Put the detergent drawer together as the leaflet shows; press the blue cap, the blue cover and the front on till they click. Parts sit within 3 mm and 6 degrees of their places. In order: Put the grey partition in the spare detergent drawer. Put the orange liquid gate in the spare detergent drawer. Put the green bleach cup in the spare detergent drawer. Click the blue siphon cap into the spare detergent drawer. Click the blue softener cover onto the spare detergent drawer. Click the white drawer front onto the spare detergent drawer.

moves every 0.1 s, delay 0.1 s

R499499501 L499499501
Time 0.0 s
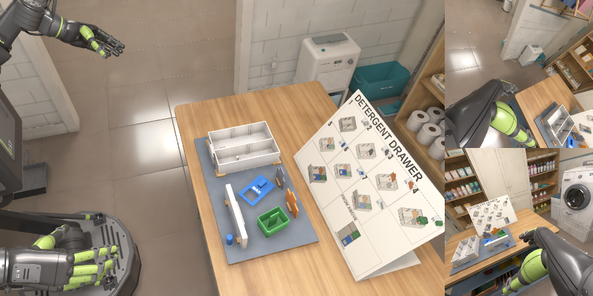C550 R437651320535564568591496458096t515488623i521606624m504606625r487607622l472604602e367690282 L421645464579552467489459409096t515512623i521394624m504394625r487393622l472396602e352627523

B504498498
L500500501 B514492494
B526484490
B537478485
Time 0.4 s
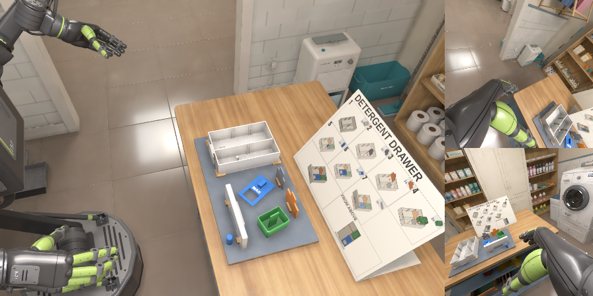C550 R438650319536564568590495457096t515488623i521606624m504606625r487607622l472604602e369690281 L424644463579551466487459410096t515512623i521394624m504394625r487393622l472396602e356627522

B545473482
B549470480
B549470480
B544474482
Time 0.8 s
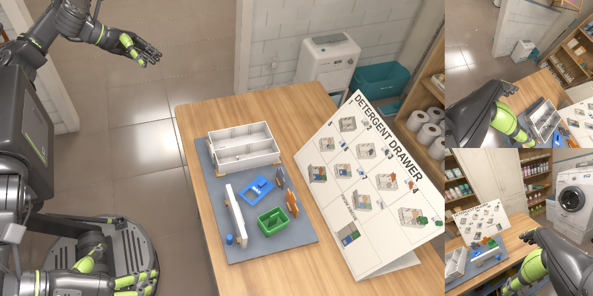C550 R462651306539564566587496451096t515488623i521606624m504606625r487607622l472604602e389690273 L458645451576552461482459411096t515512623i521394624m504394625r487393622l472396602e392627515

B536478485
B525485489
B513492494
R495497502
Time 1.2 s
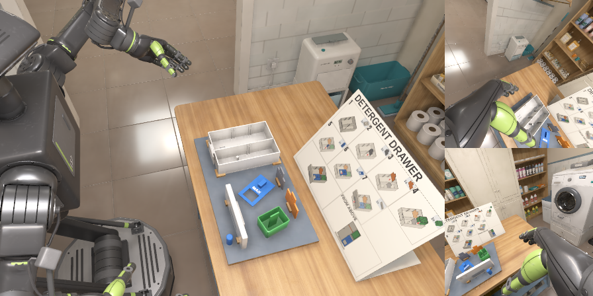C550 R472651299542564564586496448096t515488623i521606624m504606625r487607622l472604602e398690269 L473645444574552458479459411096t515512623i521394624m504394625r487393622l472396602e409627510

hold
hold
hold
hold
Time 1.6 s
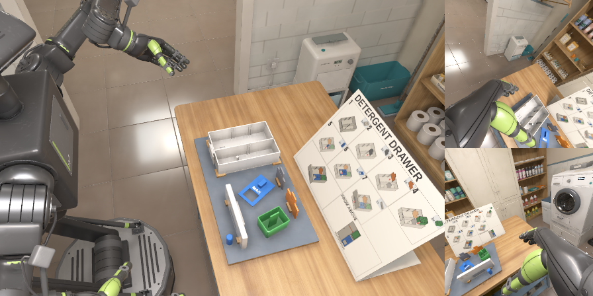C550 R470650300542564564585495448096t515488623i521606624m504606625r487607622l472604602e398690269 L471644444575552458479459411096t515512623i521394624m504394625r487393622l472396602e409627510

hold
hold
hold
hold
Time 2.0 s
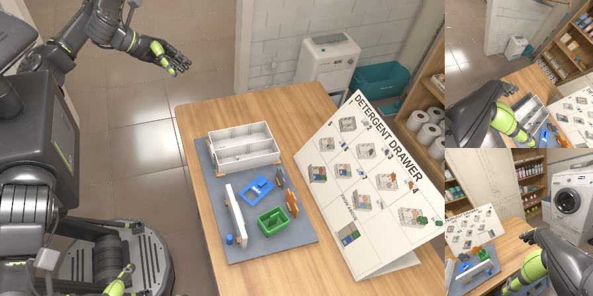C550 R471651299542564564585496448096t515488623i521606624m504606625r487607622l472604602e398690269 L472645444574552458479459411096t515512623i521394624m504394625r487393622l472396602e410627510

hold
Ri501500500r500489501l500498501
Ri502500500m501500500r500458494l502476507
Rm502500500r502436467l506446496
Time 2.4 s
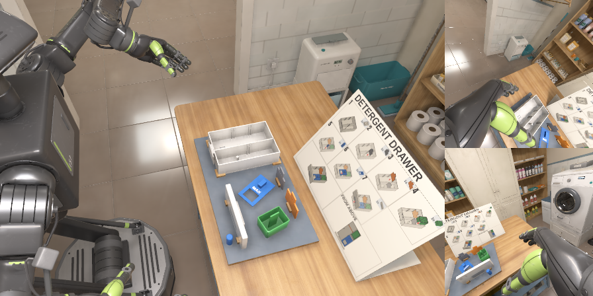C550 R471651299542564564585496448096t515488623i522605624m504606625r487600622l472603603e398690269 L472645444574552458479459411096t515512623i521394624m504394625r487393622l472396602e410627510

Ri502500500m502500500r503448447l507438468
Rr502475456l504461454
Rl502488462
hold
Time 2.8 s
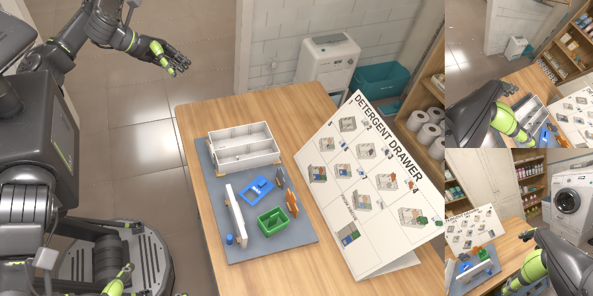C550 R471651299542564564585496448096t515488623i524605624m506606625r490539572l478538570e398690269 L472645444574552458479459411096t515512623i521394624m504394625r487393622l472396602e410627510

Rr500501495l501501494
Rl500500498 L498500508
L495500518
L492499530
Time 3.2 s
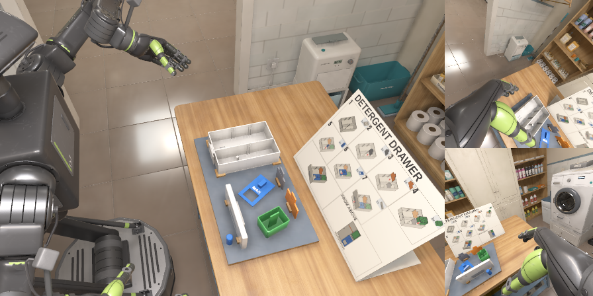C550 R471651299542564564585496448096t515488623i524605624m506606625r490540567l479539560e398690269 L471645446574552458479459411096t515512623i521394624m504394625r487393622l472396602e409628511

L490499540
L488499546
L487500548
L487500550
